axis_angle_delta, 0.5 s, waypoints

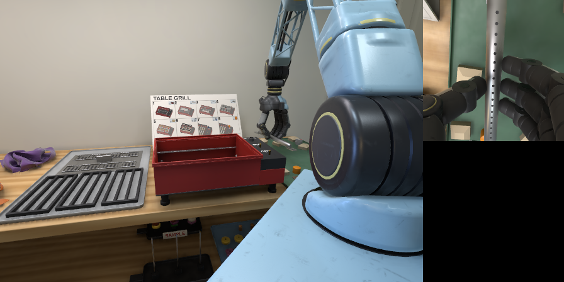R 429 -570 105, -1 -2 -100, -56 -83 3, 14, tips 0 -20 175, 30 17 178, 0 17 178, -30 18 177. Base. Camera 66 360 372, 57 -76 -30, -80 -60 0

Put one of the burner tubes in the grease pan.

position: 1.9 6.0 7.4; rotation: -0.15 0.07 0.99 21.4; gripper: 0.0; thumb: 0.0 1.7 -0.7; index: 0.0 -0.8 -0.3; middle: 0.0 -1.0 -0.3; ring: 0.0 -0.8 -0.3
